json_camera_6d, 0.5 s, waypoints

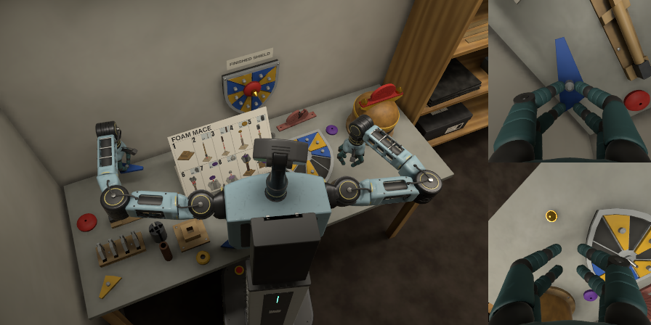R 433 -10 1669, 1 56 83, -97 -20 15, 22, tips 19 -19 131, 19 19 131, -19 19 131, -19 -19 131. L -499 7 1658, 0 56 83, -24 81 -54, 12, tips 19 14 131, 19 -14 131, -19 -13 131, -19 13 131. Base. Camera 1515, 0 -56 -83
{"right": {"position": [0.433, -0.010, 1.669], "rotation": [-0.251, 0.802, -0.542, -0.968, -0.202, 0.148], "gripper": 0.022, "thumb": [0.019, -0.019, 0.131], "index": [0.019, 0.019, 0.131], "middle": [-0.019, 0.019, 0.131], "ring": [-0.019, -0.019, 0.131]}, "left": {"position": [-0.499, 0.007, 1.658], "rotation": [0.971, 0.196, -0.136, -0.239, 0.807, -0.541], "gripper": 0.012, "thumb": [0.019, 0.014, 0.131], "index": [0.019, -0.014, 0.131], "middle": [-0.019, -0.013, 0.131], "ring": [-0.019, 0.013, 0.131]}, "base": [0.000, 0.000, 0.000]}

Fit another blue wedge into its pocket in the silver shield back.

{"right": {"position": [0.435, -0.009, 1.668], "rotation": [-0.250, 0.802, -0.542, -0.968, -0.204, 0.146], "gripper": 0.021, "thumb": [0.019, -0.019, 0.131], "index": [0.019, 0.019, 0.131], "middle": [-0.019, 0.018, 0.131], "ring": [-0.019, -0.018, 0.131]}, "left": {"position": [-0.497, 0.007, 1.656], "rotation": [0.971, 0.197, -0.135, -0.239, 0.807, -0.540], "gripper": 0.009, "thumb": [0.019, 0.013, 0.131], "index": [0.019, -0.012, 0.130], "middle": [-0.019, -0.013, 0.131], "ring": [-0.019, 0.013, 0.131]}, "base": [-0.041, -0.081, 0.020]}
